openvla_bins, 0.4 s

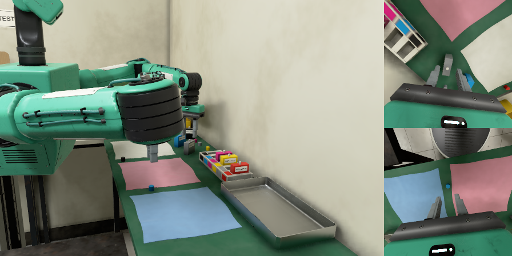R -118 82 942, -2 97 25, -34 -24 91, 34. L -12 22 1287, -3 97 25, -88 -14 46, 41. Base. Camera 428, 2 -97 -25

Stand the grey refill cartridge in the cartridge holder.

128 128 128 128 128 128 79 128 129 127 128 128 128 95 128 128 128
